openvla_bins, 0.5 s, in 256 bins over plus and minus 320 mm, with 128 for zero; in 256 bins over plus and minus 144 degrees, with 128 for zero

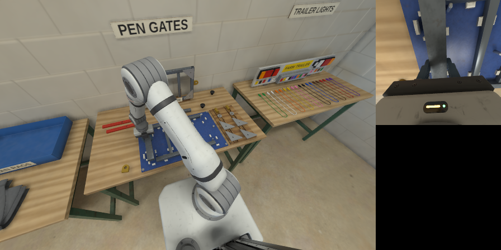R -268 97 840, 0 63 77, 95 -24 20, 40. Base. Camera 776, 0 -63 -78

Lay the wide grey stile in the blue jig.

128 133 134 128 128 128 0 128 128 128
